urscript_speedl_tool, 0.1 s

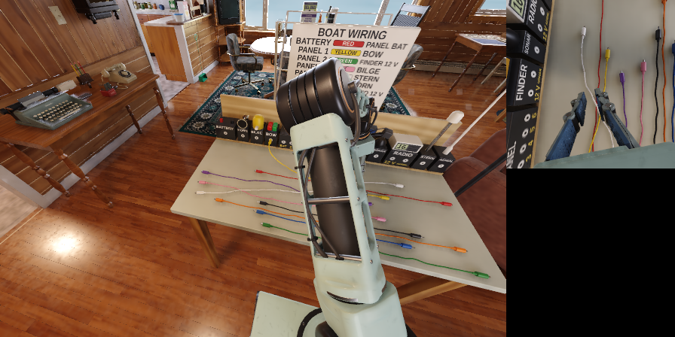R 412 526 513, 37 93 4, 8 1 -100, 22. Base. Camera 637, 0 72 70, 100 0 0

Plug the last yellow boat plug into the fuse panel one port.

speedl(in_tool([0.184, 0.131, 0.142, -0.26, -0.01, 0.69]), a=5)
rq_move(214)
set_base([0.000, 0.000, 0.00])
